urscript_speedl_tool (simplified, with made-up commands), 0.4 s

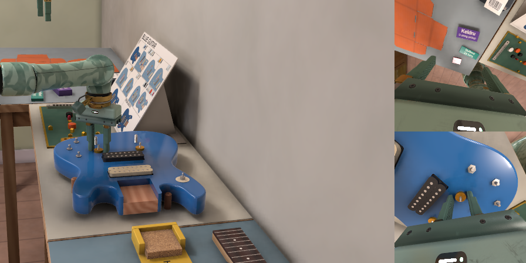R -228 559 1378, 1 100 0, -97 1 24, 32. L -565 335 2123, 0 100 0, 47 0 -88, 110. Base. Camera 627, 2 34 94, 100 -7 0

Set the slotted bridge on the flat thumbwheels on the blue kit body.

right: speedl(in_tool([-0.001, 0.000, -0.009, -0.01, 0.00, 0.02]), a=5)
right: rq_move(180)
left: speedl(in_tool([0.000, 0.000, 0.000, 0.00, 0.00, 0.00]), a=5)
left: rq_move(0)
set_base([0.000, 0.000, 0.000])
